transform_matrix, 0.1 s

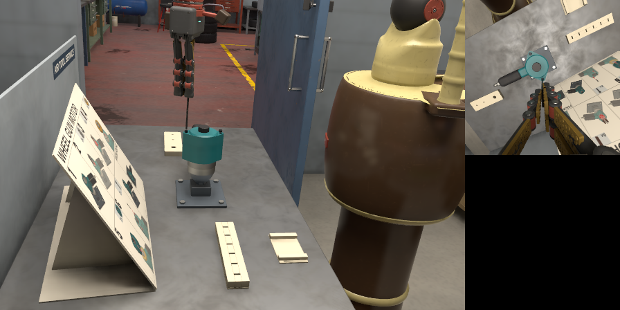R 569 236 274, 0 0 -100, 13 99 0, 3. Base. Camera 364 1201 527, 8 -92 -39, -99 -12 8
matrix: -0.992 0.125 0.004 0.569 0.125 0.992 -0.001 0.236 -0.004 -0.001 -1.000 0.274; gripper: 0.003
base: 0.000 0.000 0.000

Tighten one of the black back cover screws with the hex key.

matrix: -1.000 0.029 0.003 0.569 0.029 1.000 -0.002 0.237 -0.003 -0.002 -1.000 0.273; gripper: 0.000
